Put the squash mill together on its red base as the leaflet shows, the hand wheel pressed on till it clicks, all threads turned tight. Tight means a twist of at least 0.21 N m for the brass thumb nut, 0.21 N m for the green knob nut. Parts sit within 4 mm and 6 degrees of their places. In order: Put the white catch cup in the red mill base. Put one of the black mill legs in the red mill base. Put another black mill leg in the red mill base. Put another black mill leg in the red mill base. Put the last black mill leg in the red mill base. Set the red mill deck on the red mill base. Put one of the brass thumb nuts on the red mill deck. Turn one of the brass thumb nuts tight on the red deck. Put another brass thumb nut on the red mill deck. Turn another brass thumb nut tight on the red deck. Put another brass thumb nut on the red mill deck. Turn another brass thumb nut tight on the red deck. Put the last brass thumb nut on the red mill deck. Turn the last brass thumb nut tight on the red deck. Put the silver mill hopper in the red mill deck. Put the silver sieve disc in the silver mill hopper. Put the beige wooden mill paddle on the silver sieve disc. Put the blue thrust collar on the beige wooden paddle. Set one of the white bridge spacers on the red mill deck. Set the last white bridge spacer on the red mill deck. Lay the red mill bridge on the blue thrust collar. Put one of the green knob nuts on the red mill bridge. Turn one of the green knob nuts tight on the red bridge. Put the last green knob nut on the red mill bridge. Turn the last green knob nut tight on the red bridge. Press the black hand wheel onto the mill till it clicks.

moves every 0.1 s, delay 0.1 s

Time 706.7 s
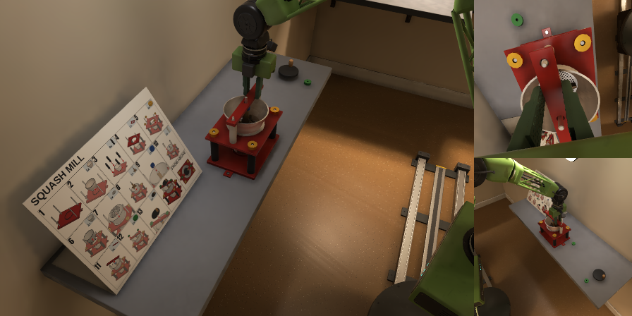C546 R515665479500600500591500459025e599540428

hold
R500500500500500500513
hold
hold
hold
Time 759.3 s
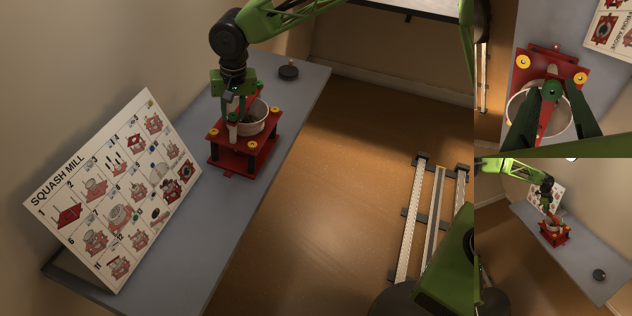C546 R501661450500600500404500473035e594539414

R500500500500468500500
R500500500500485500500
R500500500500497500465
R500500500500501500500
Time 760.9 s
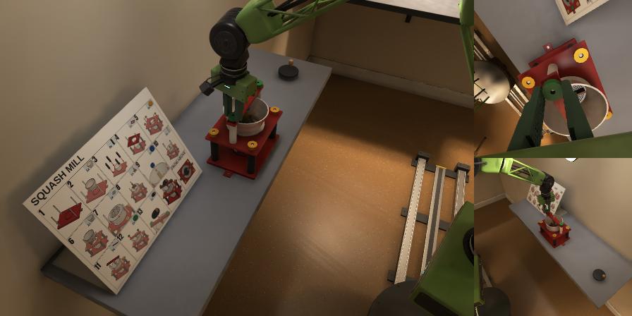C546 R501661450500600500432500574025e594539414

R499500500500541500500
R499500500500540500500
R499500500500540500500
R499500501500540500500
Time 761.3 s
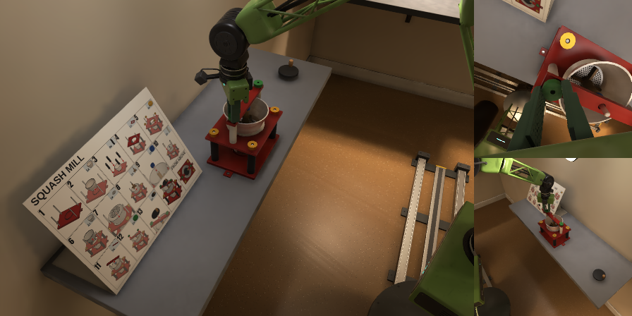C546 R502661449500600500488500599025e594539414

R499500501500540500500
R499500501500541500500
R499500501500541500500
R499500501500540500500
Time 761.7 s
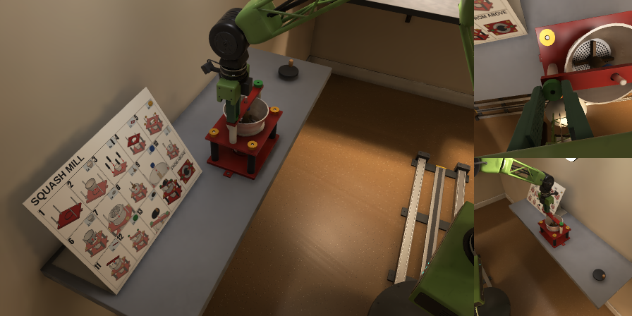C546 R502661449501600500547500588025e594539414

R499500501500540500500
R499500501500541500500
R499500501500541500500
R499500501500540500500
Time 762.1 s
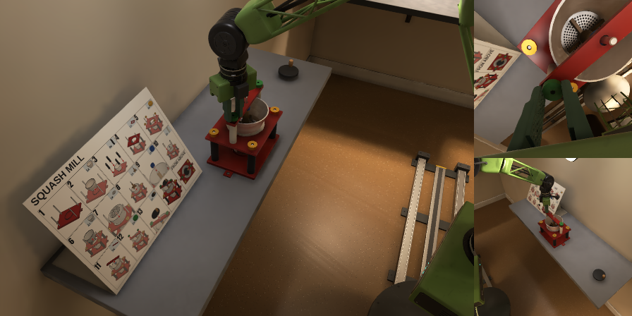C546 R501661449501600500590499544025e593539414

R499500501500540500500
R499500502500540500500
R500500502500540500500
R500500502501541500500
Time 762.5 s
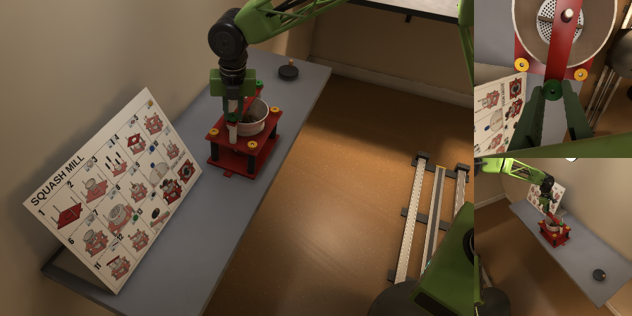C546 R501661449501600499599499485025e593539414

R500500501501541500500
R500500501501540500500
R500500502501540500500
R500500502501541500500
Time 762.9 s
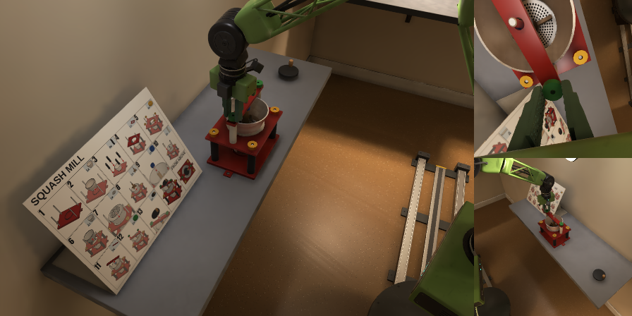C546 R501661449500600499572499431025e593539414

R500500501501541500500
R500500501500540500500
R500500501500540500500
R501500501500539500500
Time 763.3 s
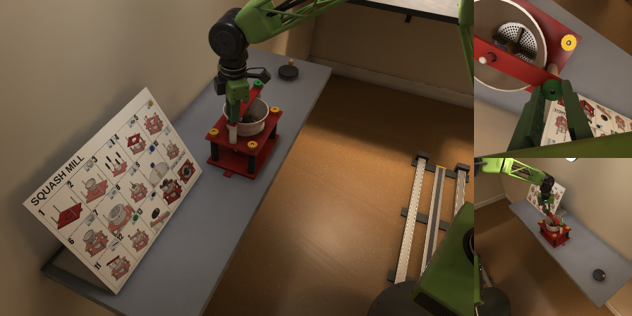C546 R501661449500600499518499402025e594539414

R501500501500527500500
hold
hold
R501500500500499500510
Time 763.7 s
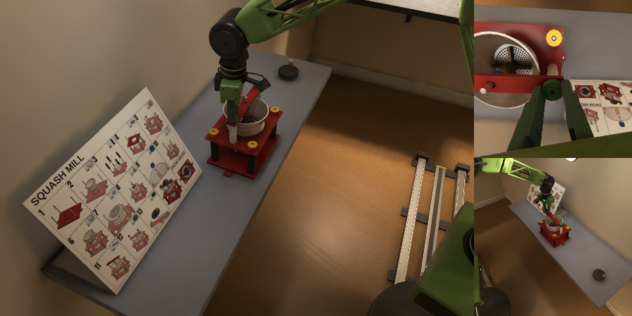C546 R501661449500600499487499401025e594539414

R501500500500496500500
R500500501501481500500
R500500501501466500500
R500500500500460500500
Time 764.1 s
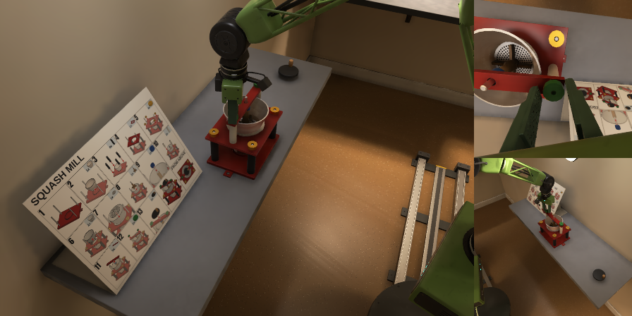C546 R501661450500600500506500400035e594539414

R500500500500460500500
R500500500500460500500
R500500499500460500500
R500500500500460500500
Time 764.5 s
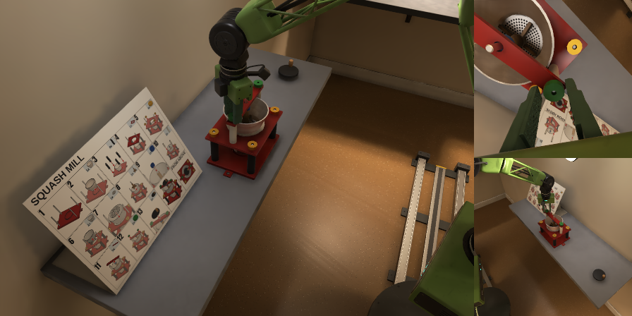C546 R501661450500600500563500422035e594539414

R500500500500459500500
R500500500500459500500
R500500500500460500500
R500500500500460500500
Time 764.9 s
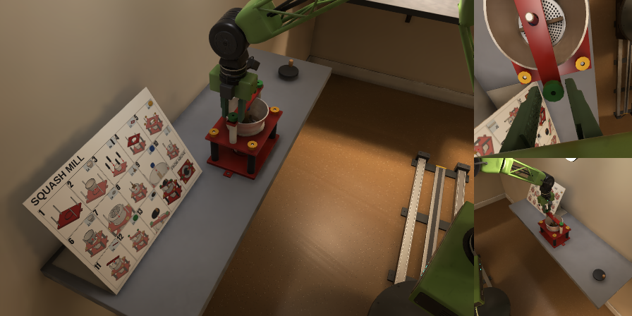C546 R501661449500600500596500473035e594539414

R500500500500460500500
R500500500500460500500
R500500500500460500500
R500500500500460500500
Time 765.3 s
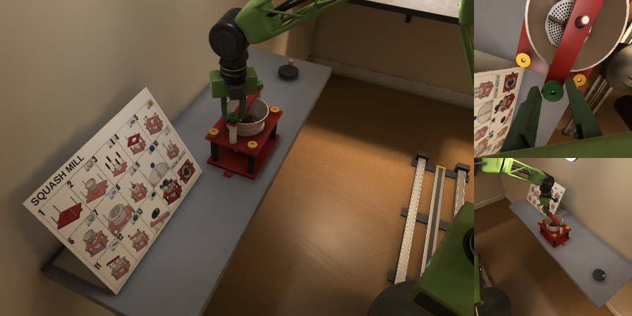C546 R501662450500600500594500533035e594539414

R500500500500459500500
R500500500500459500500
R500500500500460500500
R500500500501460500500
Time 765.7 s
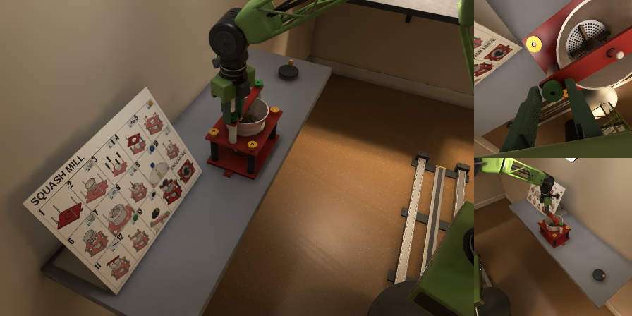C546 R501661450500600500558500582035e594539414

R499500500501460500500
R500500500500460500500
R500500500500460500500
R500500500500459500500
